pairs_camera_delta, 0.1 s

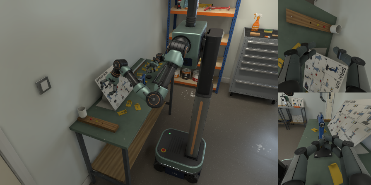R 87 -198 1736, -52 66 -54, -85 -37 37, 0, tips 0 -10 145, 12 9 147, -12 6 146. L -229 -12 1291, -48 70 53, -86 -51 -10, 45, tips 0 32 145, 12 -31 146, -12 -31 146. Base. Camera 979, -3 -82 -57

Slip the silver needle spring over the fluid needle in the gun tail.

R: position x=-5 y=+7 z=-11 rotation rx=-0.2 ry=-0.1 rz=+0.1 thumb thumb_x=+0 thumb_y=+4 thumb_z=-2 index index_x=+0 index_y=-6 index_z=-2 middle middle_x=+0 middle_y=+0 middle_z=+0 | L: position x=+0 y=+1 z=+0 rotation rx=+0.0 ry=+0.0 rz=-0.1 grip=+1 thumb thumb_x=+0 thumb_y=+0 thumb_z=+0 index index_x=+0 index_y=+0 index_z=+0 middle middle_x=+0 middle_y=+0 middle_z=+0
